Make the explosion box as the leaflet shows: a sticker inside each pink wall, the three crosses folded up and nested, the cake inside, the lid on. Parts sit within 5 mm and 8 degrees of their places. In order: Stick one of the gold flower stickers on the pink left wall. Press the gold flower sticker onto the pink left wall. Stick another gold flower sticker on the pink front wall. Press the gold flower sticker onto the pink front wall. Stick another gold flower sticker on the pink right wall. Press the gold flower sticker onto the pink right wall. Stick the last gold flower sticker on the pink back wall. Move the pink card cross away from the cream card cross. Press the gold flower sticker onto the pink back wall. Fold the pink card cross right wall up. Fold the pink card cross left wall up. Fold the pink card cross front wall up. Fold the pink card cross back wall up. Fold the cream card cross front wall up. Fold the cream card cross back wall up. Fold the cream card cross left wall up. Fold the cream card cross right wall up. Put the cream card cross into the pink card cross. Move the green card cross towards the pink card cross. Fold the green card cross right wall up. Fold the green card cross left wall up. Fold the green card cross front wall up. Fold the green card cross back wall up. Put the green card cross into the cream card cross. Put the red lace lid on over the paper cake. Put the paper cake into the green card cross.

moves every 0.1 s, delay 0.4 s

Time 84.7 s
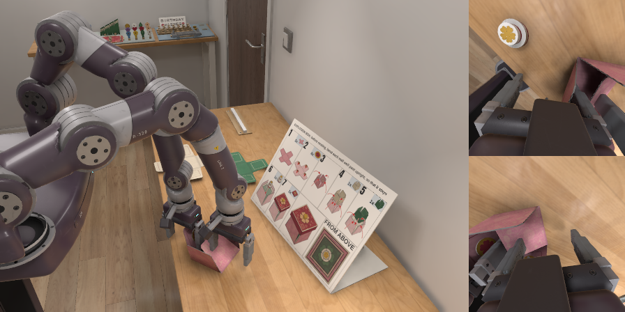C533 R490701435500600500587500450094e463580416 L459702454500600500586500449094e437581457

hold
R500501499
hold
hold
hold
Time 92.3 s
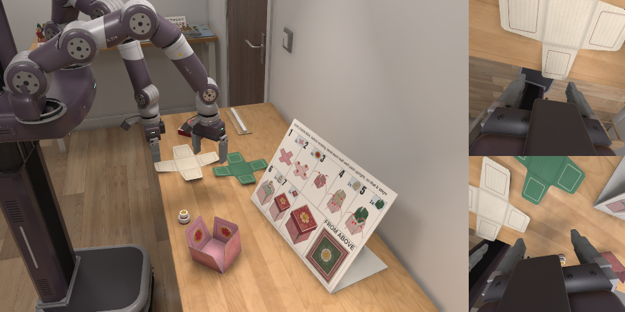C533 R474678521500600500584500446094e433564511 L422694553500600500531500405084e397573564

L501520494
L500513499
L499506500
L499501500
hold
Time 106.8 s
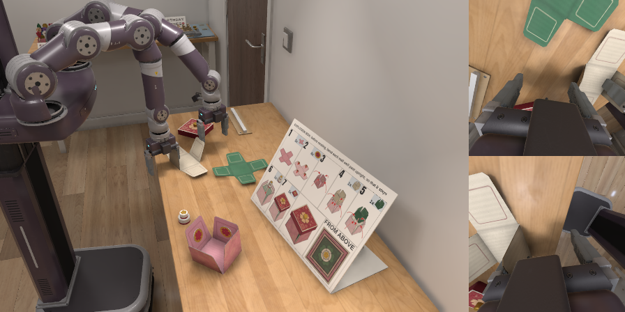C533 R429708548500600500419500442093e421581541 L472692579501600500419501441094e424586582

R500497499 L486517491
R499478499 L489516493
R499461500 L491515494
R498468500 L493515495
R498486499 L495515496
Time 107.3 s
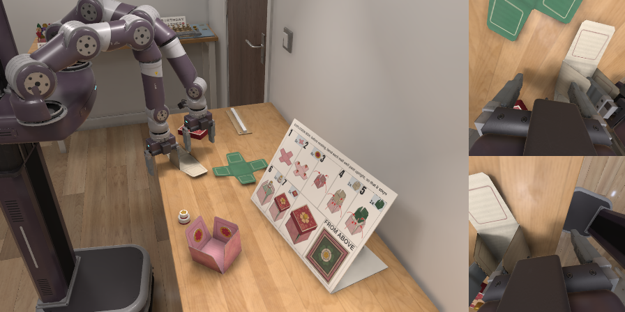C533 R429708547500600500419500441094e421581541 L460697571500600501419500441094e421582576

L497510498
hold
hold
L499501500
hold
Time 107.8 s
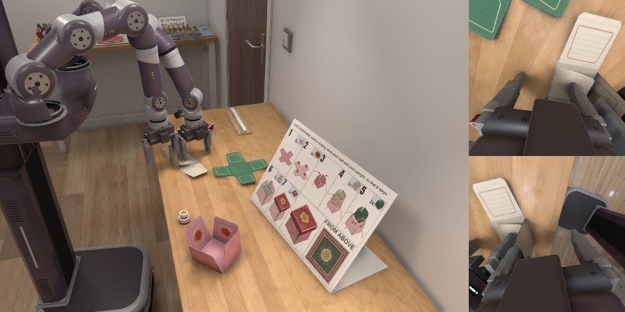C533 R429697547500600500419500441094e419570539 L457705568500600500419500441094e421588574

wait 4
R499492500 L505484504
R499484499 L512469509
R498478500 L519464513500500499500
R498476499 L522470516
R499476500 L522475516
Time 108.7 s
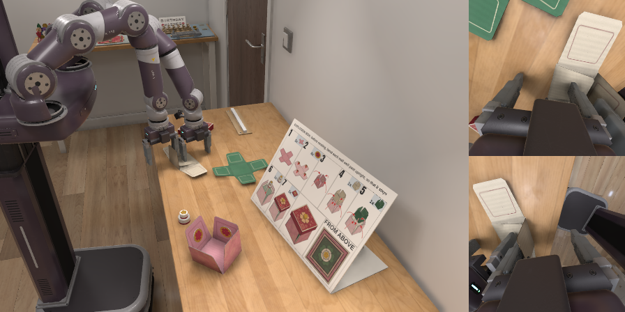C533 R429697547500600500419500441094e419570539 L457705568499600500419499441094e421589574

R500478499500499500500 L520477514
R502482497500495500500 L514475510
R506487494500489500500 L508473509500498500500
R512493489500478500500 L496479518500486500500
R518497485500468500500 L484487530500473500500
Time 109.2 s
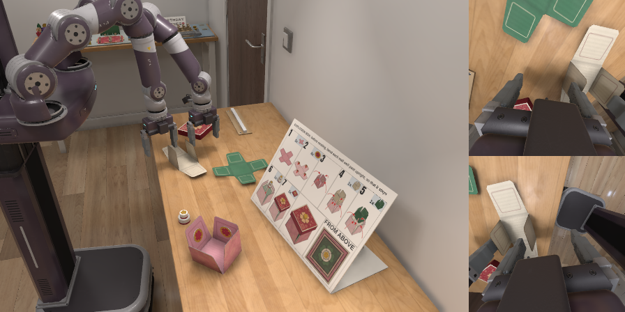C533 R429686547500600500419500441094e416560537 L466691575500600500419500441094e422580579

R522499484500462500500 L473495538500462500500
R525499486500460500500 L465498540501456501500
R526499490500459500500 L455499536501454501500
R528499494500459500500 L447499529500454501500
R528499499500459499500 L439499518500454500500
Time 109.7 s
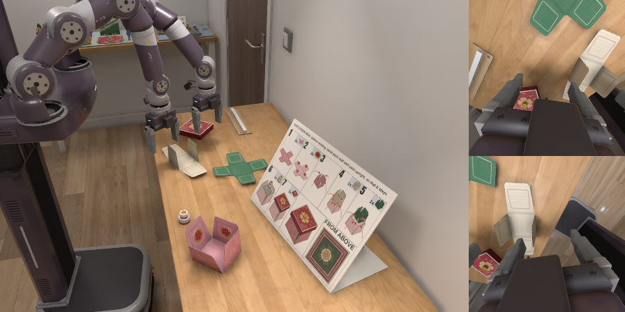C533 R434681543500600500440500420094e417556532 L467680584500600499432500427094e420572585

R528499503500460499500 L436500508500455501500
R527499506500461500500 L435500499500457501500
R524503507500464500500 L441504495500461501500
R517517506500475499500 L460519496501473501500
R509531503500486499500 L481535499500487501500
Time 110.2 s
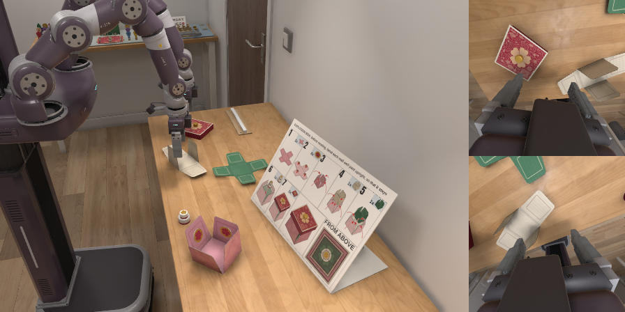C533 R448681539500600500508500400094e423559526 L444680600501600499506499400094e411561595

R504534501e507519503 L495539500500496501500e512537503
R501528500e506515503 L501533501e505533502
R498516500e504510502 L500519501e499520500
R497506500 L498507500e497509500
R498500500
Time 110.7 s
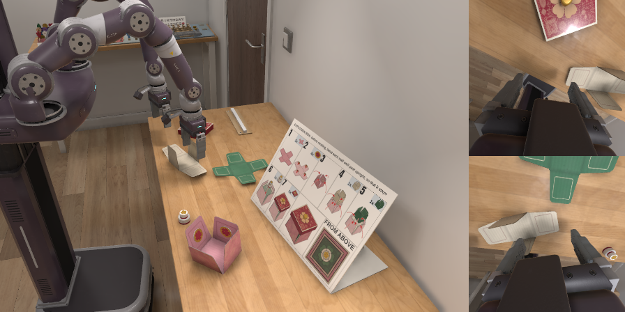C533 R458687542499600500558500418094e428569527 L421688600500600500558500419094e407562597

hold
hold
hold
hold
R499499499
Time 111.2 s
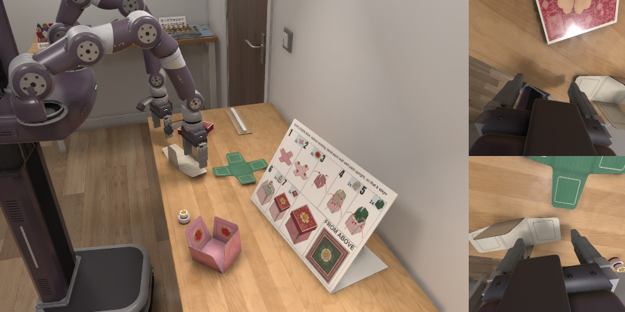C533 R459695543500600500558500419094e430575528 L421697600500600500559500419094e407572597

hold
R498499498
hold
R499499499
hold
R499502500 L499501498
